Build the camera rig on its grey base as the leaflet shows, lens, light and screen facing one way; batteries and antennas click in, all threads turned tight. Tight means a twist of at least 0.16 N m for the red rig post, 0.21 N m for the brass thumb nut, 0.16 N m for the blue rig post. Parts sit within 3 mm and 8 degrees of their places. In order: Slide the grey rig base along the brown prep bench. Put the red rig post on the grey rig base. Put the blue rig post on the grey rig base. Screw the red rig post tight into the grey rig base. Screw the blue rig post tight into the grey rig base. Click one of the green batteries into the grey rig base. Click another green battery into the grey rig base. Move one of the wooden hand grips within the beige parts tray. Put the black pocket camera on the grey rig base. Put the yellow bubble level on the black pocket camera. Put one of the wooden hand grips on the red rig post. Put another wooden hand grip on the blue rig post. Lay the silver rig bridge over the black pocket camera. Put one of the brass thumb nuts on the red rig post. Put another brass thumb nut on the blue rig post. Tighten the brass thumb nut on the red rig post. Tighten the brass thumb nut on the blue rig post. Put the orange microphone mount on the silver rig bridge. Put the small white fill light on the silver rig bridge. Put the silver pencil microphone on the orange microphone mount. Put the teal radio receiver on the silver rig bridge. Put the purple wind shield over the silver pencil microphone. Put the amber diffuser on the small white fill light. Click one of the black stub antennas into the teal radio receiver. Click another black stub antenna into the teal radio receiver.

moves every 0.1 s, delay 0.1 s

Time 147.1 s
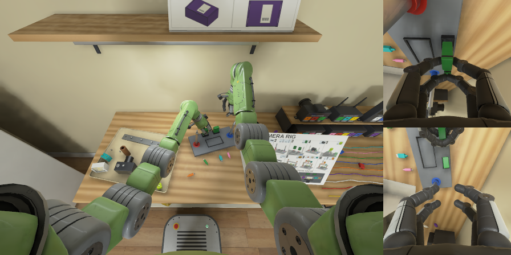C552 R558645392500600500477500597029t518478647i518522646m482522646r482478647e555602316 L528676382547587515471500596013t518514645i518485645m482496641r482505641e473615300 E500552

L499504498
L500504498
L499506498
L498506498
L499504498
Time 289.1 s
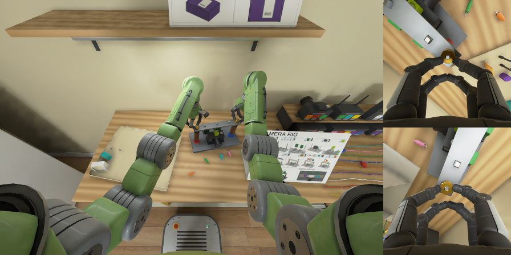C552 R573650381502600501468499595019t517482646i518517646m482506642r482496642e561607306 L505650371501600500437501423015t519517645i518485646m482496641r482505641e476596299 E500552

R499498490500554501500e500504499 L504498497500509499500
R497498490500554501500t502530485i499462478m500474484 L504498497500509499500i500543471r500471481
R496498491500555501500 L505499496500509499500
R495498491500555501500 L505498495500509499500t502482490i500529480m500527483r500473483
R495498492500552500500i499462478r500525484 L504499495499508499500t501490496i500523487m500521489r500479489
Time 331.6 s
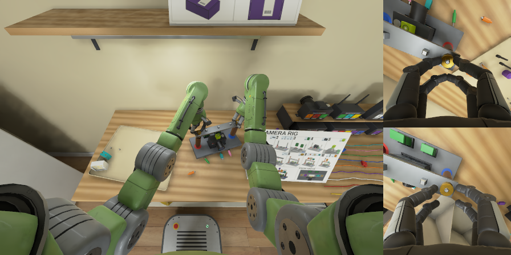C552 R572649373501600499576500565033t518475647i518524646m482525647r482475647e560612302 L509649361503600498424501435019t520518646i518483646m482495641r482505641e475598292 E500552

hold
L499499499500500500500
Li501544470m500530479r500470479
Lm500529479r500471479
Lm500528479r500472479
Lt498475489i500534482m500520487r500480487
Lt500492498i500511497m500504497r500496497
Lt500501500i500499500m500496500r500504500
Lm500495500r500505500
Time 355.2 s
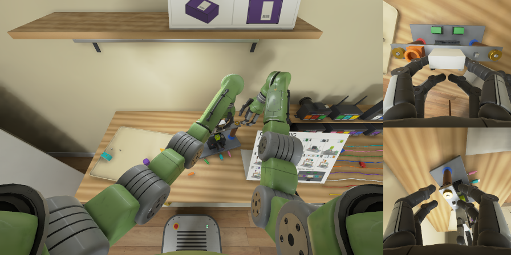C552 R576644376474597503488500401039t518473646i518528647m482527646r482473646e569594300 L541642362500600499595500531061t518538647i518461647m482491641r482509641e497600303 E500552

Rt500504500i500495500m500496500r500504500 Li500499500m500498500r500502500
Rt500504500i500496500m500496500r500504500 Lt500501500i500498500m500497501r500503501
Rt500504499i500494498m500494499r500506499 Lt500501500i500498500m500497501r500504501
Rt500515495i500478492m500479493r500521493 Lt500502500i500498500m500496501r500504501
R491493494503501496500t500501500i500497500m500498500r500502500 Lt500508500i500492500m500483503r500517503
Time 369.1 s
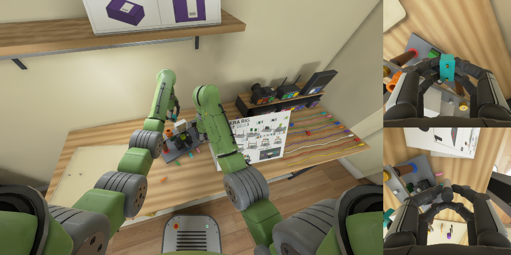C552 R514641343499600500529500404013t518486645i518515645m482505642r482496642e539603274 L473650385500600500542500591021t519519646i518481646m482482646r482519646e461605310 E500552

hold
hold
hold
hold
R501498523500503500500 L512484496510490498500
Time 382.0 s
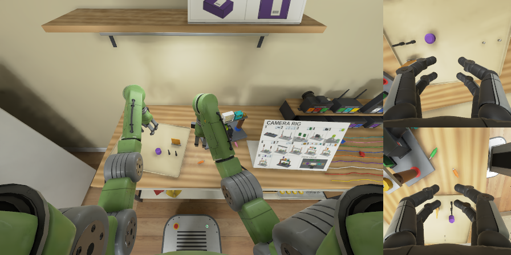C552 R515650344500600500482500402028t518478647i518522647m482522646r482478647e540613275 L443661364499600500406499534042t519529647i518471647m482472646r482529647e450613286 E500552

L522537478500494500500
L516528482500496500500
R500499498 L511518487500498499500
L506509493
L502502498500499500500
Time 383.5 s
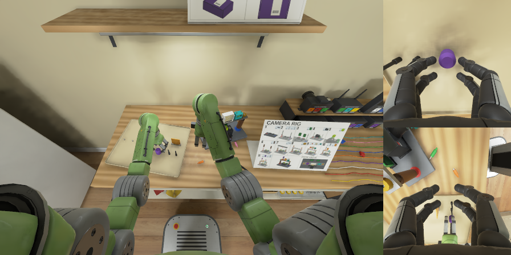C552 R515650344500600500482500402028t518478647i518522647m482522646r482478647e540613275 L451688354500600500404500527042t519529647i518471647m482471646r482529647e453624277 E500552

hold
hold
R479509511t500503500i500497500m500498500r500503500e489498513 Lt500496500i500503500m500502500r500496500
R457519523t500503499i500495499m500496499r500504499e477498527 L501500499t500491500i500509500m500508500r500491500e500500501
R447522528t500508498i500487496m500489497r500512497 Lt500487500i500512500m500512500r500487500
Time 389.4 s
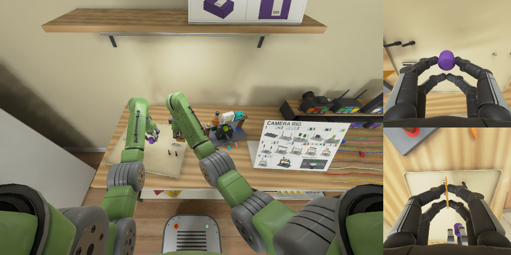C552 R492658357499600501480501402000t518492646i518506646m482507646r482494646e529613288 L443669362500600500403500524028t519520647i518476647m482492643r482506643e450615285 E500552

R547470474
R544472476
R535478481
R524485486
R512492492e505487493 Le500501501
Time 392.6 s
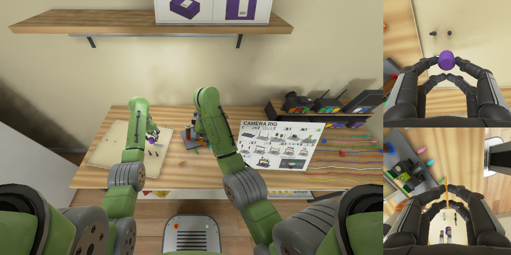C552 R515643344500600500480500402000t518492646i518506646m482507646r482494646e540605275 L443669362500600500403500524028t519520647i518476647m482492643r482506643e449616286 E500552

hold
hold
R506488520500492500500
R513476542499484500500
R516472551499481501500
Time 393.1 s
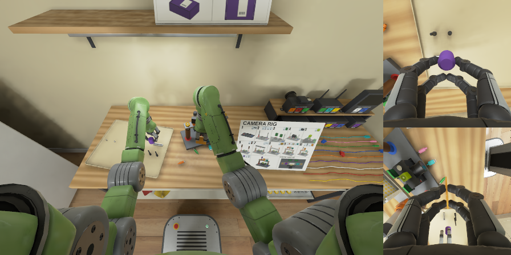C552 R518638353500600499492499400000t518492646i518506646m482507646r482494646e540599284 L443669363500600500403500524028t519520647i518476647m482492643r482506643e450616286 E500552

R515472551500480501500
R515472548500481500500
R513473543501483500500
R510479533501486500500
R507485521501490500500e501487522
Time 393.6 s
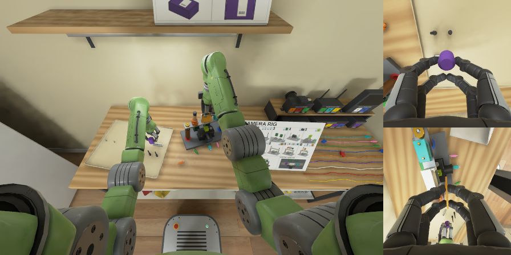C552 R524626376500600497522497403000t518492646i518506646m482507646r482494646e539581305 L443669362500600500403500524028t519520647i518476647m482492643r482506643e450616285 E500552

R504492510e501497512
R502497502e500501504
Re500501501
hold
hold
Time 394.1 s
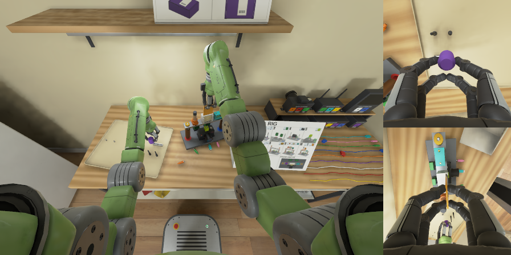C552 R526622380501600498528498404000t518492646i518506646m482507646r482494646e539579308 L443668362500600500403500524028t519520647i518476647m482492643r482506643e449616285 E500552

hold
R500500499
hold
hold
R501499498
hold
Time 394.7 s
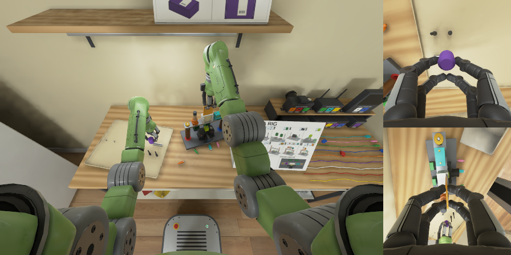C552 R526623381501600498528498404000t518492646i518506646m482507646r482494646e539580308 L443668362500600500403500524028t519520647i518476647m482492643r482506643e449616285 E500552

hold
R501500498500499500500
R503502497500498500500
R504504497500498500500
R503504497
R501504498
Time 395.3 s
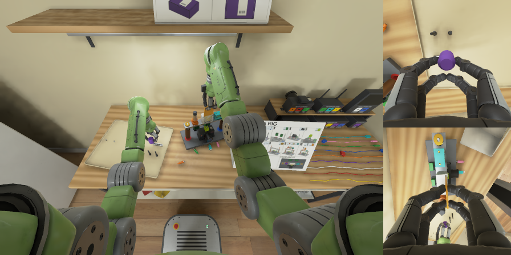C552 R527624380501600498531497405000t518492646i518506646m482507646r482494646e540581307 L443668362500600500403500524028t519520647i518476647m482492643r482506643e449616285 E500552

R500504499
R500503500
R500502500
R500503499
R500504499
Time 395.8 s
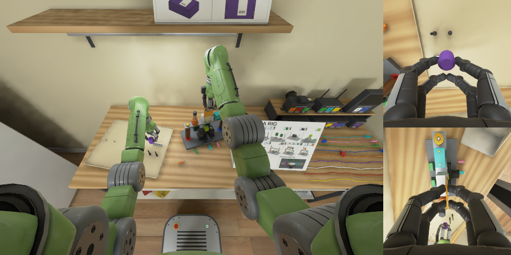C552 R526626380501600498531497405000t518492646i518506646m482507646r482494646e540582308 L443668362500600500403500524028t519520647i518476647m482492643r482506643e450616285 E500552

R501504498
R501504498
R501505498
R500505498
R500505498
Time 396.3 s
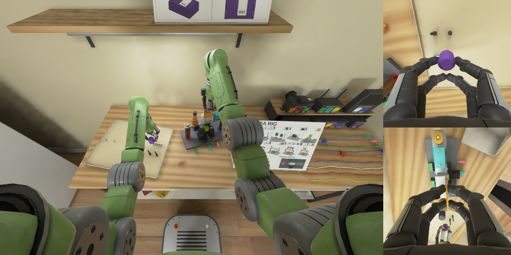C552 R526630380501600497531497405000t518492646i518506646m482507646r482494646e540585308 L443668362500600500403500524028t519520647i518476647m482492643r482506643e449616285 E500552

R501505499
R501505499
R501505498
R500505498
R500504498
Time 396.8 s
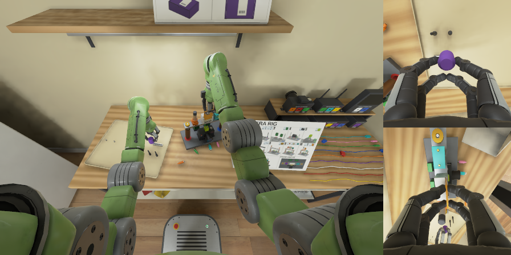C552 R526633380501600498531497405000t518492646i518506646m482507646r482494646e540587307 L443668362500600500403500524028t519520647i518476647m482492643r482506643e449616285 E500552

R501505498
R501505498
R501505499
R500505499
R500504498
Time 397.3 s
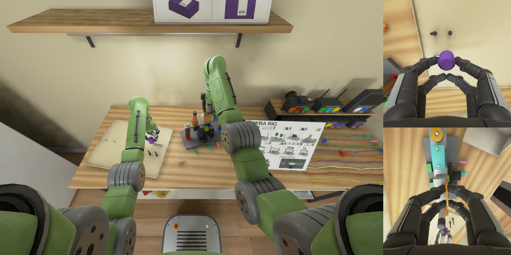C552 R526636380501600497531497405000t518492646i518506646m482507646r482494646e540589307 L443668362500600500403500524028t519520647i518476647m482492643r482506643e449616285 E500552

R501504498
R501505498
R501505498
hold
R501502498
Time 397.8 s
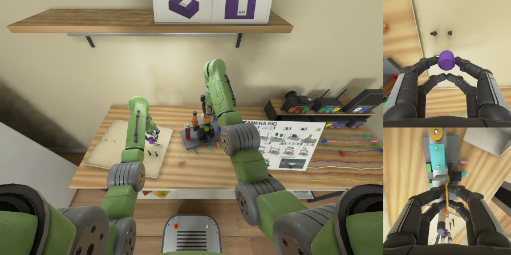C552 R526638380501600498531498405000t518492646i518506646m482507646r482494646e540591307 L443668362500600500403500524028t519520647i518476647m482492643r482506643e450616285 E500552

hold
hold
R501501499t500511494i500483491m500481490r500518491 L520483505500504500500
R501500499t500502499i500497499m500496499r500503499 L540466511500508500500
Rt500499500i500501500m500501500r500499500 L547460513500509500500t500487495i501519493m500504498r500497498
Rt500499500i500501500m500501500r500499500 L547461512500509500500t500486495i501521493m500505498r500495498
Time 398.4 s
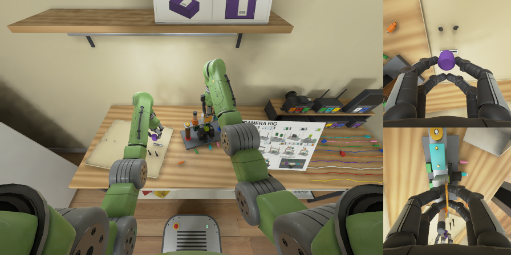C552 R527638381501600498531498405001t518491646i518507647m482509647r482492647e540591307 L456657366500600500406500533028t519520647i518476647m482492643r482505643e455609290 E500552

Rt500498500i500502500m500502500r500499500 L546461512500509499500i501521493
Rt500498500i500502500m500502500r500498500 L546461512500509499500i501521493
Rt500492500i500509499m500508499r500491499 L545460512500509499500i501521493
R501497497501500501500t500491500i500510500m500509500r500489499 L545461512500509499500
R509486489506502501500t500494500r500491500 L546462512500510499500
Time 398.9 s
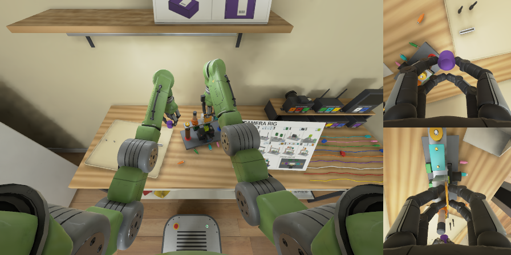C552 R527638380500600498531498405015t518484646i518514646m482515646r482485646e540591306 L481636373501600500413501549027t519520647i518476647m482492643r482505643e465592299 E500552

R519476479512503502500 L546464512500510500500
R526483472516504503500r500499500 L546472511500509500500t500485494i501522492m500506497r500495497
R528496469518505502500 L546481510501509499500t500482493i501526490m500509496r500491495
R524503473515505501500 L539490509501508499500t500480492i501529488m500512494r500488494
R518504481511503501500 L528496508501506499500t499478491i501532486m500515492r500486492
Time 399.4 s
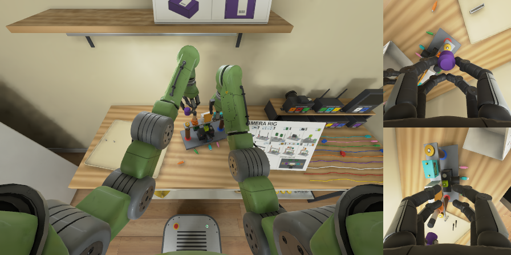C552 R537632369497597524524524406021t518481646i518519647m482519647r482481646e547607283 L503623380501600499422501562027t519520647i518477647m482493642r482504642e478577310 E500552

R509504490506502501500 L515500506501503499500t499477490i501533485m500516491r500485491
R502502496 Li501534485m500516492
Lt500482492i501529488m500511495r500490495
Lt501488495i501520493m500502499r500498499
Lt501489496i501518494m500501500r500500501
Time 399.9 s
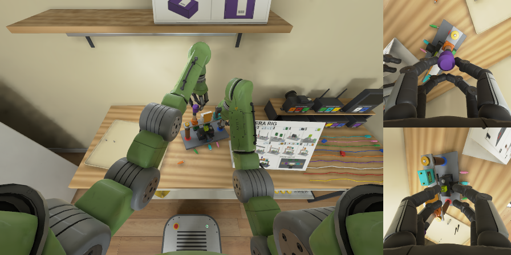C552 R541633366497595532521532407021t518481646i518519647m482519647r482481646e549611278 L510623382501600499424501565027t518519647i518477647m482493642r482504642e481576311 E500552

Li501518494r500499500
Li501518494
R499499498 Li501518494
hold
hold
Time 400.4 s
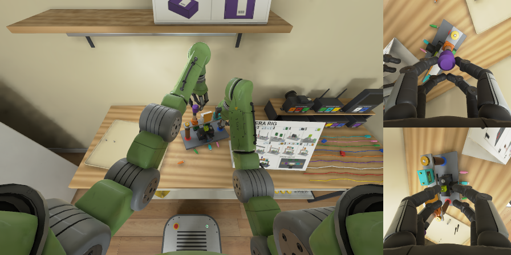C552 R541633366497595531521531407021t518481646i518519647m482519647r482481646e548611278 L510623382501600500424501565027t519520647i518476647m482492643r482506643e480576312 E500552

hold
hold
L499500498
L498501498
R500499499 L496503498
L496504498
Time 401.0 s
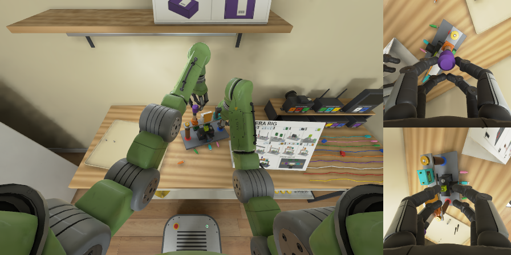C552 R541633366497595531521531407021t518481646i518519647m482519647r482481646e548611278 L509624382501600500424501565027t519520647i518476647m482492643r482506643e480577311 E500552

L498505498
L499505498
L499505498
L499504498
L499505498
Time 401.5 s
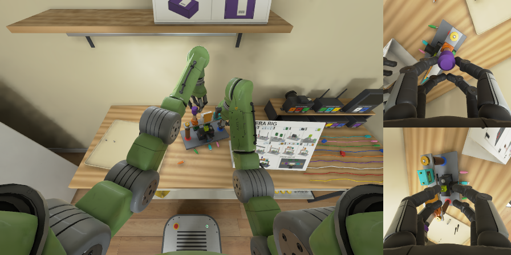C552 R541633366497595531521531407021t518481646i518519647m482519647r482481646e549611278 L509627382501600500424501565027t519520647i518476647m482492643r482506643e480579311 E500552

L499505498
L499505498
L499505499
L499505499
L499504498
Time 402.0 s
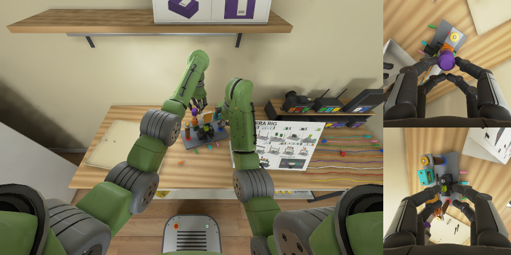C552 R541633366497595531521531407021t518481646i518519647m482519647r482481646e549611278 L509630382501600500424501565027t519520647i518476647m482492643r482506643e480581311 E500552

L499505498
L500505498
L499504498
Lt499487496i501521493m500505498r500495498
L499503498t499484494i501524491m500508496r500492496
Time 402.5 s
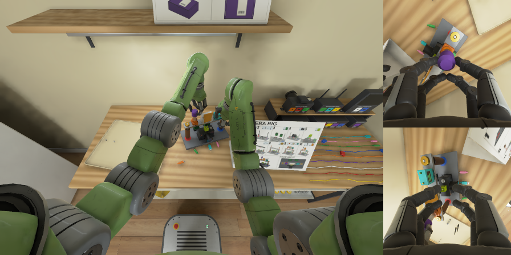C552 R541633366497595532521531407021t518481646i518519647m482519647r482481646e549611278 L509632382501600500424501565027t519520647i518477647m482492643r482505643e480582311 E500552

L499503499499500500500t500482493i501527489m500510495r500490494
Lt500480492i501529488m500513494r500488493
Lt500478491i501532486m500515492r500486492
R499499499 Lt500487495i501520493m500509496r500492496
L499501498t500498499i500504499m500501499r500499499
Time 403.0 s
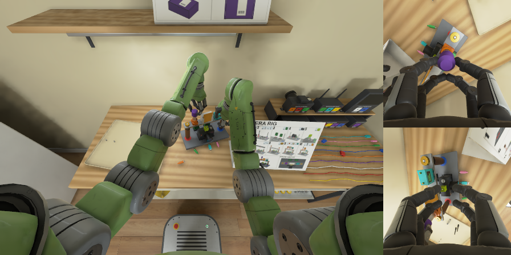C552 R541633366497595532521531407021t518481646i518519647m482519647r482481646e548611278 L508632382501600499424501565019t518516646i518481645m482493642r482504642e480582312 E500552

Re500499501 L500499498t500504501i500495501m500499500r500501500e501504501
Lt500504501i500494501m500498500r500501500
Lt500504501i500494501m500498500r500502500
L499498499t500504500m500497500r500502500
Lt500508500i500492500m500488502r500514502
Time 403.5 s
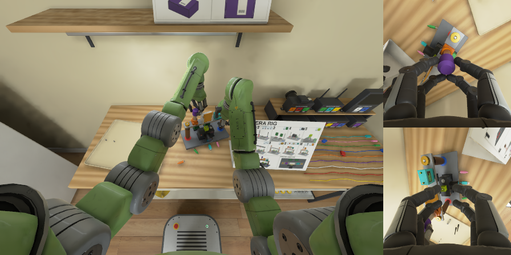C552 R541633366497595531521531407021t518481646i518519647m482519647r482481646e548610278 L509632382501600499424502565031t518522647i518475647m482490643r482507642e480583311 E500552

Lm500484503r500518504
L495492496500498500500i500496500m500485503r500518503
L486475492500494500500i500501500m500490502r500512502
L473468487500488500500
L459482481500481500500m500497501r500503501
